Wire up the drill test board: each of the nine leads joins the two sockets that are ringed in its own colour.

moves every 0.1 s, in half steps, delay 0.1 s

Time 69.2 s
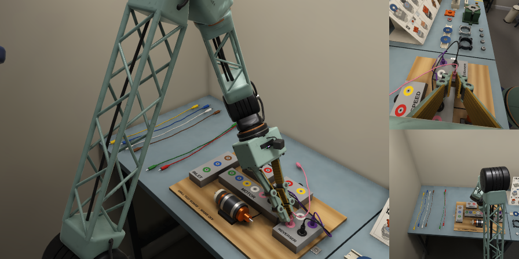C533 R558707451535582456422500438011e490534445

hold
hold
hold
R495494505500498498500
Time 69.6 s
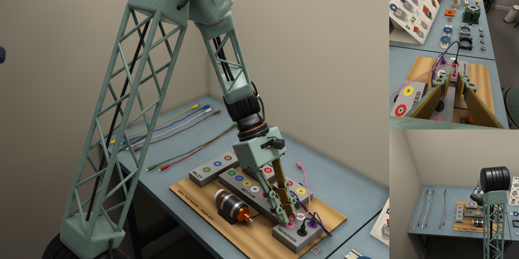C533 R558707451535582455422500438023e491534445

R485478519502494498500
R473456533508494499500
R468438543517500505500
R472430543526510512500
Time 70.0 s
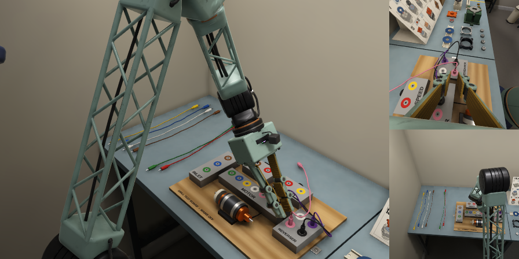C533 R555702455538583458424502436023e485531442

R485434535534520521500
R498440527539526528500
R509448521543526530500
R517454516545526527500
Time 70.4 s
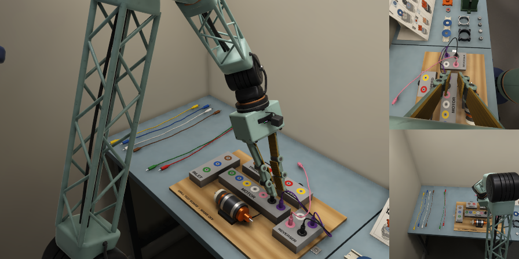C533 R551689462523594474416505446023e477523426

R528464508544524525500
R537472504544524521500
R543486501544524519500
R544496499543524516500
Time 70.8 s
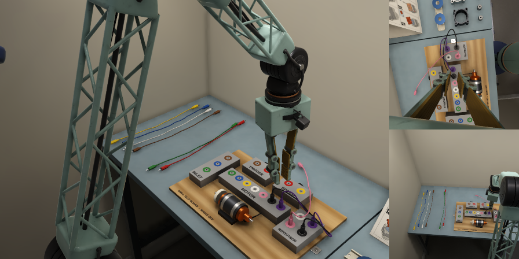C533 R556681464503600501407504463023e479520412

R546510499545524513500
R542516497544524511500
R540526500542524510500
R537532504539524506500
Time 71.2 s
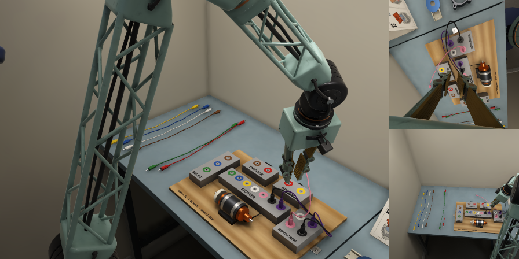C533 R565682464495595532402502480023e488521404

R532542509537524504500
R528548510533526501500
R520554511526524500500
R512556512520522499500
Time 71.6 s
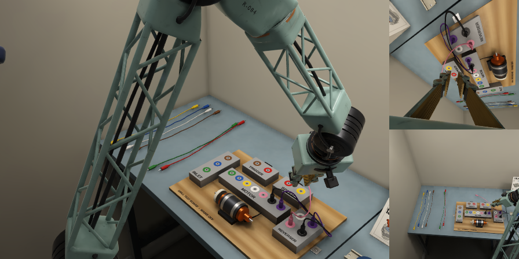C533 R572690466499583555400501498023e502526400

R509554509514516500500
R505544503508512501500
R502526500
hold
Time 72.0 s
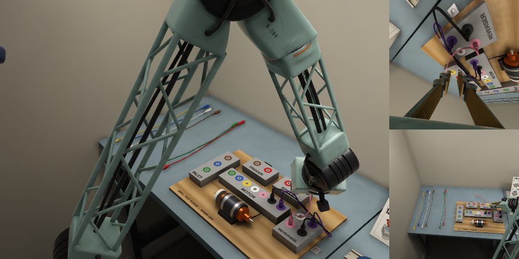C533 R574700468506576564400500510023e513532400

hold
hold
hold
R508492525500498498507
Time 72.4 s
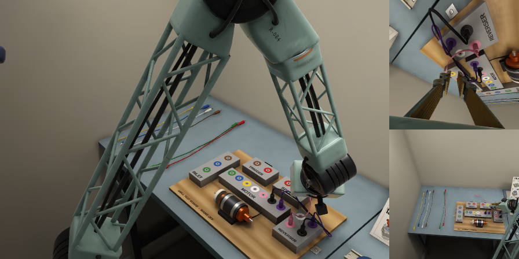C533 R574702468507576564401500511023e514532401

R519486554499494496500
R532488588500492498500
R541492609502492500500
R545504618502494500500
